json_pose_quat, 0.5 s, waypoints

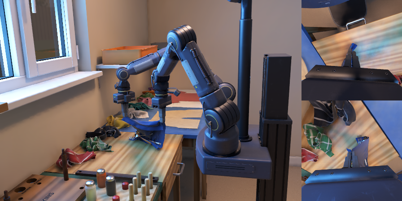R 575 -107 918, 0 0 -100, -64 -77 0, 2. L 355 -41 917, 0 0 -100, 38 93 0, 2. Base. Camera 41 1355 1353, 25 -94 -23, -97 -25 -4
{"right": {"position": [0.575, -0.107, 0.918], "rotation": [0.002, 0.940, -0.340, -0.001], "gripper": 0.002}, "left": {"position": [0.355, -0.041, 0.917], "rotation": [0.002, -0.191, -0.982, 0.000], "gripper": 0.002}, "base": [0.000, 0.000, 0.000]}

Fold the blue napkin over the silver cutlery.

{"right": {"position": [0.574, -0.107, 0.924], "gripper": 0.006}, "left": {"position": [0.356, -0.039, 0.923], "rotation": [0.002, -0.190, -0.982, -0.001], "gripper": 0.000}}
